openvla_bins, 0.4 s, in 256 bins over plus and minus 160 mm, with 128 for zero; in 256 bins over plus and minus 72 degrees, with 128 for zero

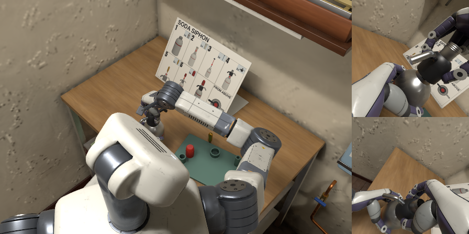R -88 -3 1357, 1 64 77, -57 -63 53, 42, tips 14 17 124, 24 73 125, 6 74 125, -10 43 56, -22 42 51. L -77 53 1431, 88 -15 46, 42 70 -57, 71, tips 15 -4 125, 21 -90 126, 4 -91 126, -13 -93 122, -28 -92 108. Base. Camera 1240, -1 -64 -77

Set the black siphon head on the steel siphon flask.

128 128 128 129 165 174 71 128 128 128 128 128 128 128 128 128 128 128 128 128 128 128 128 128 128 128 128 128 148 128 124 126 128 131 127 128 128 127 128 128 128 128 128 128 128 128 128
